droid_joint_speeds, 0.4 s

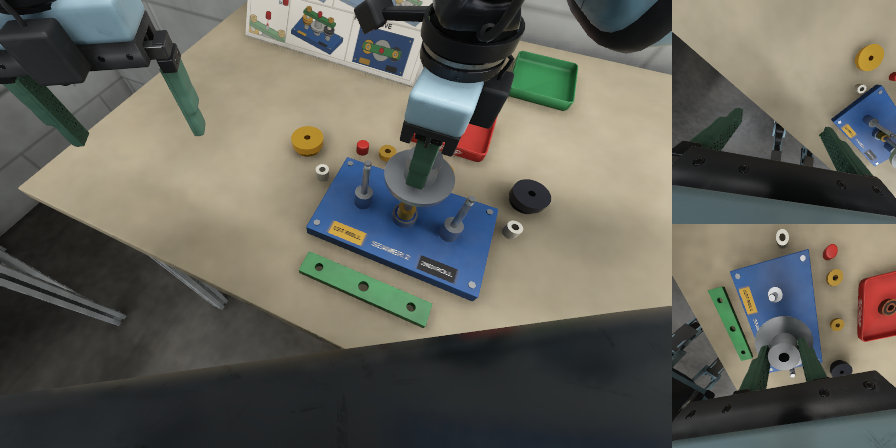R joints 137 38 -90 119 -74 93 23, 422 -137 139, 0 -1 -100, 85 -53 0, 38. L joints 140 39 -88 108 -72 98 -110, 469 165 185, 0 0 -100, 0 -100 0, 110. Torso joints 340. Camera 203 -8 403, 50 -6 -86, -13 -99 0

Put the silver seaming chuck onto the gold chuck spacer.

[-0.24, 0.02, -0.14, 0.10, -0.31, -0.17, 0.05, 0.77, 0.00, 0.00, 0.00, 0.00, 0.00, 0.00, 0.00, 0.00, 0.000]
